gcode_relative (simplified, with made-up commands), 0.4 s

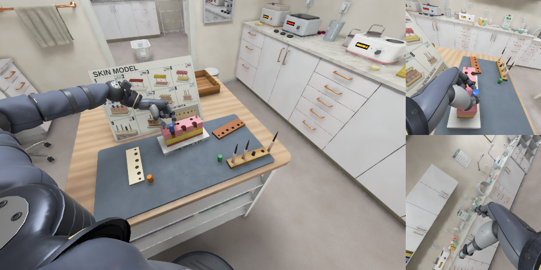R 375 -474 523, 98 -20 0, -20 -97 -11, 96, tips 15 -12 123, 21 106 124, 4 106 125, -13 107 122, -28 104 102. L 482 341 139, -25 -66 -71, -93 36 -1, 6, tips 15 -33 124, 16 -63 125, 7 -45 63, -10 -42 56, -22 -41 51. Base. Head 25 47. Camera 123 33 559, 62 29 -73, 42 -91 0

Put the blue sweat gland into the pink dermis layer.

T2 G91 G1 X-0.7 Y-0.4 Z-5.5 A0.0 B0.0 C0.0 S0.0
